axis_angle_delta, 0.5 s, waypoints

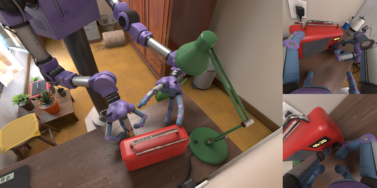R 638 -363 71, 66 -37 -65, -57 32 -76, 19, tips 0 -4 181, 34 0 132, 0 34 132, -34 0 132. L 691 -230 128, -7 -91 -40, -39 -35 85, 195, tips 0 110 179, 113 -2 178, 0 -110 179, -110 0 179. Camera 810 -562 650, -33 57 -75, 88 47 -3

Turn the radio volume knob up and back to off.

right position: 0.7 1.5 1.8; rotation: 0.35 0.93 0.08 1.2; gripper: 1.4; thumb: 0.0 0.5 -0.3; index: 0.0 0.0 0.0; middle: 0.0 0.0 0.1; ring: 0.0 0.0 0.0
left position: -0.3 0.3 -1.0; rotation: 0.29 0.95 0.13 3.9; thumb: 0.0 0.0 0.0; index: -1.7 -1.7 0.4; middle: 0.0 0.0 0.0
